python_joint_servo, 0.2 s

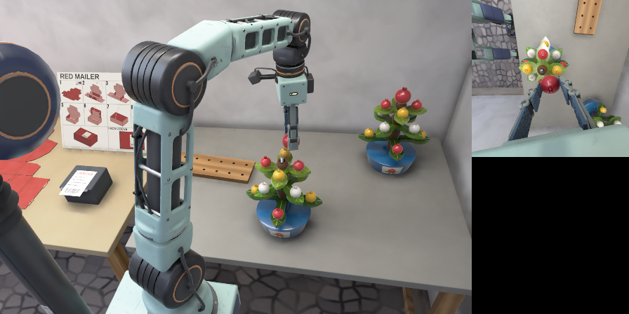R joints 27 11 2 94 -1 75 -128, 439 -191 313, 1 -1 -100, 97 24 0, 44. Torso joints 287. Base. Camera -312 -261 890, 73 22 -64, 20 -97 -10
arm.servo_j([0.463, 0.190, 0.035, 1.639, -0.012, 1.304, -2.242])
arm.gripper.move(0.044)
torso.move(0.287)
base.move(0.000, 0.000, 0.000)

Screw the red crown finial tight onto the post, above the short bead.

arm.servo_j([0.462, 0.127, 0.058, 1.701, -0.011, 1.305, -2.381])
arm.gripper.move(0.034)
